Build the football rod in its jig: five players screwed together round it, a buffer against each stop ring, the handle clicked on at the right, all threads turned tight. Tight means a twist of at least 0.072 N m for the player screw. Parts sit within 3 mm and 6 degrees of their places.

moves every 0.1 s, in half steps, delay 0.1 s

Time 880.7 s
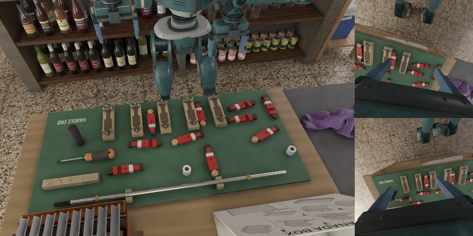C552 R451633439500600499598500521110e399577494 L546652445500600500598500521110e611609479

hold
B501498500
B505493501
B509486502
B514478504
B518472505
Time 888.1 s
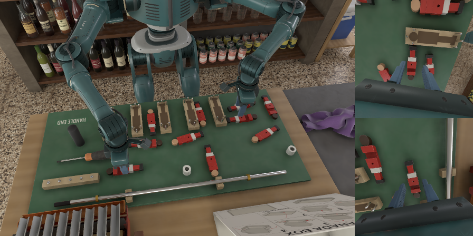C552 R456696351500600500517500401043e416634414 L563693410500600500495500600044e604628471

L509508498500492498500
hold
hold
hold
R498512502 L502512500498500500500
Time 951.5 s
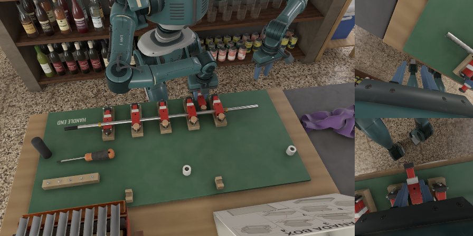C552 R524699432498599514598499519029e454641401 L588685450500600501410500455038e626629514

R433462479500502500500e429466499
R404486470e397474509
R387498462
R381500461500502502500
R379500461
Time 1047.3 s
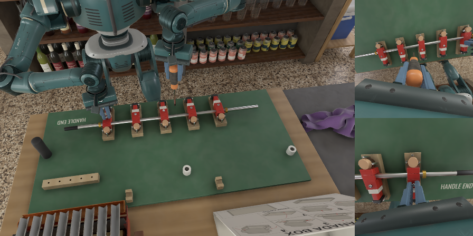C552 R432695401499600500402499478008e359653409 L498652412500600500401500515029e548609466

R504502499500622498500e500500500 L476500496500388500500
R503502496500622500500e500496498 L477500494500388500500
R503502496500622500500 L477500494500390500500
R503502496500622500500 L477500494500392500500
R503502496500606500510 L478502496500398500500
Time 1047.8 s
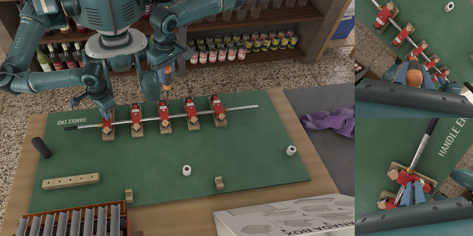C552 R432695401500600500436499577008e359653408 L491652411500600500433500425029e545606463

R502500498500522500508 L482502497500420500500
R502498500500434498500 L488500498500444500500
R500498502500386498500 L494498499500468500500
R498500502498376500500
R500500502498374500500 L500500500
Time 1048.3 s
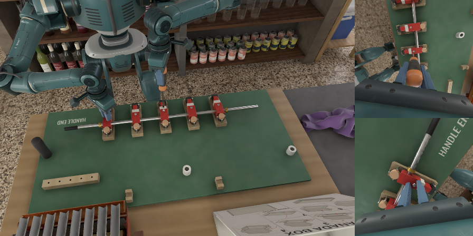C552 R433695401500600501420500560016e359653408 L488652410500600500482500402029e542604460

R498500502500382500500
R498500500500426500500
R500500500500472500500
hold
hold
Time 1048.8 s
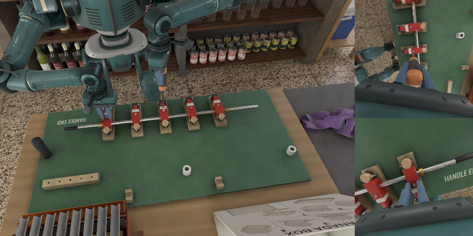C552 R432695401500600500400500496016e359649407 L488653410500600500482501402029e542604460

R498500500500450500500 L500506500500488500500
R498500500500400500500 L500512500500478500500
R498500500500378500500 L500516502500472500500
R498500500500378500500 L500516502500474502500e503498505
R498500500500374500500 L500518500498484502500
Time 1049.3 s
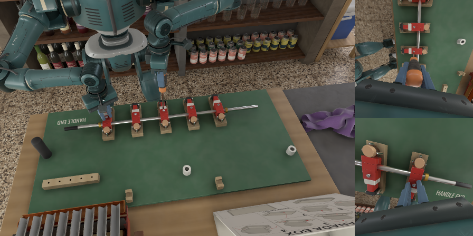C552 R432695401499600500424500435016e358646406 L488655410500600501497501400029e542604460

R500500500500376500500 L500514500498502500500
R500500500500374498500 L498512500500548500500
R498500498500374498500 L498508498500594500500
R498500498500374500500 L498508498502620500500
R500500498500376500500 L498508498502624502500
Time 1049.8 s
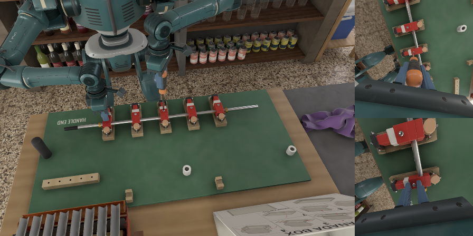C552 R432695401500600499525499403016e357642405 L488657410501600500459500409029e543605460

R500500498500376500500 L498508500500624502500
R500500498500376500500 L498508502500626502500
R500502498500374500500 L498508502500628500500e504512501
R502504498500374500500 L498508500502626500500e500510498
R500502498500376500500 L500508500502624500500e500510498
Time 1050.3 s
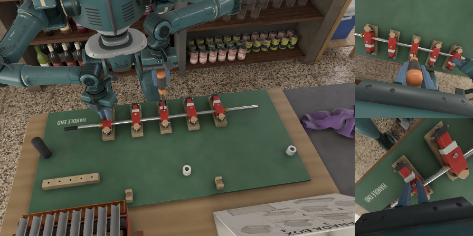C552 R432695400500600500598500481016e357639404 L487657410501600499400501496029e543609460

R502502498500376500500 L500508502500626500500
R500502498500376500500 L500508502500626500500
R502502498500392500484 L500508500502628500500
R500502498500476500500e500492498 L500508500502626500500
R500502498500564500500 L502508500500624500500
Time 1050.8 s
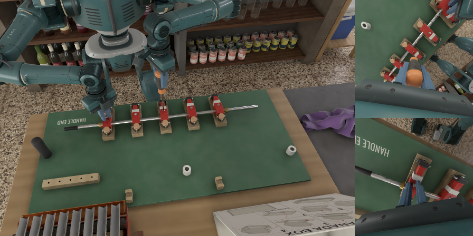C552 R432695401501600500569500572009e357636404 L487657410500600500452500588029e543611459

R498502498500614500500 L502508500500626500500
R498502498500626500500 L502508500500626500500
R498502498500628500500 L502508500500626500500e502508500
R498502500500626500500 L502508498500626500500e502508500
R498502500500626500500 L502508498500626500500e504508503
